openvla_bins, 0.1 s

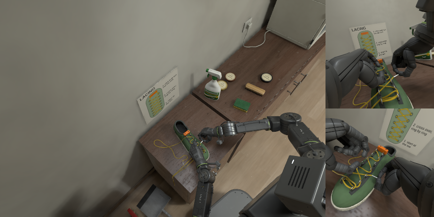R 236 192 1278, -20 71 67, -79 -53 32, 0, tips 15 32 91, 16 44 92, 6 37 55, -8 35 49, -18 35 44. L 201 209 1230, 17 -32 93, 63 76 15, 5, tips 15 -27 91, 15 -52 91, 6 -36 63, -9 -34 56, -18 -33 50. Base. Camera 1295, -10 -50 -86

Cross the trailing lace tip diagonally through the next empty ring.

129 126 127 131 135 133 1 128 128 128 128 128 128 128 128 128 128 128 128 128 128 128 128 126 129 128 133 129 16 128 128 128 128 128 128 128 128 128 128 128 128 128 128 128 128 128 128
